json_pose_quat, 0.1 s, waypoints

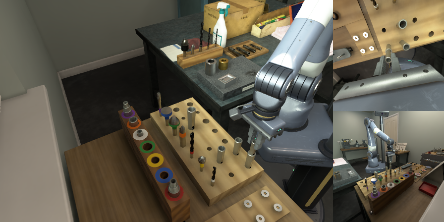R 226 242 953, 1 0 -100, 59 -81 0, 17. Base. Camera 387 722 1506, 15 -73 -67, -99 -15 -6
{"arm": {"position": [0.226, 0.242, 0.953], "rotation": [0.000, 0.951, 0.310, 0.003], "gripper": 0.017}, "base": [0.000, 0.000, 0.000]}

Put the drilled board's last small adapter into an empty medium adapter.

{"arm": {"position": [0.225, 0.241, 0.912], "rotation": [0.001, 0.952, 0.306, 0.002], "gripper": 0.009}}
